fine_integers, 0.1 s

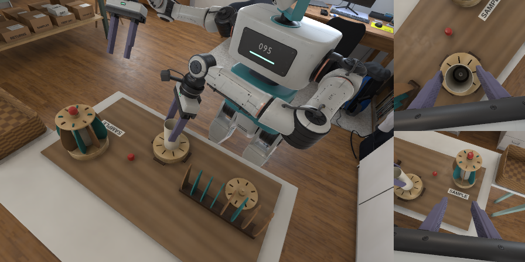R 481 -374 282, 52 26 -81, 44 -90 0, 56. L 483 -84 128, 28 -16 -95, -52 -85 -1, 78. Base. Camera 792 270 656, -53 -41 -75, -70 70 11
48135,-37436,28195,-27940,-6398,-8953,5581,48343,-8351,12810,29053,-8246,4832,7802,0,0,0

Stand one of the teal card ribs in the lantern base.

48151,-37432,28197,-27939,-6399,-8954,5581,48344,-8352,16011,29063,-8220,4812,7802,4,1,-3
